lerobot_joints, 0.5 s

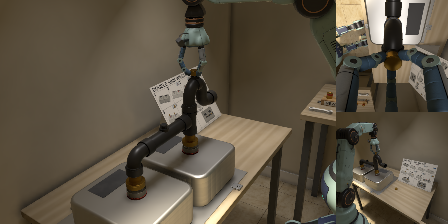R joints -9 13 68 -1 89 51, 486 74 417, -1 0 -100, 75 -66 -1, 24, tips 0 -19 146, 20 9 145, -18 9 145. Torso joints 170. Base. Camera 133 1092 725, 38 -84 -39, -92 -40 -5
{"j1.pos": -9.1, "j2.pos": 12.7, "j3.pos": 68.1, "j4.pos": -1.4, "j5.pos": 88.7, "j6.pos": 50.6, "grip.pos": 17, "thumb_x.pos": 0.0, "thumb_y.pos": -18.6, "thumb_z.pos": 145.6, "index_x.pos": 20.0, "index_y.pos": 9.3, "index_z.pos": 145.5, "middle_x.pos": -17.5, "middle_y.pos": 8.9, "middle_z.pos": 145.2, "t1.pos": 170.2, "forward.pos": 0.0, "left.pos": 0.0, "turn_left.pos": 0.0}

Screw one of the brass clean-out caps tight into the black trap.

{"j1.pos": -8.9, "j2.pos": 12.6, "j3.pos": 68.0, "j4.pos": -1.4, "j5.pos": 88.6, "j6.pos": 111.5, "grip.pos": 7, "thumb_x.pos": 0.0, "thumb_y.pos": 6.0, "thumb_z.pos": 131.5, "index_x.pos": -12.8, "index_y.pos": -5.4, "index_z.pos": 122.7, "middle_x.pos": 13.1, "middle_y.pos": -5.5, "middle_z.pos": 124.2, "t1.pos": 170.2, "forward.pos": 0.0, "left.pos": -0.1, "turn_left.pos": 0.0}
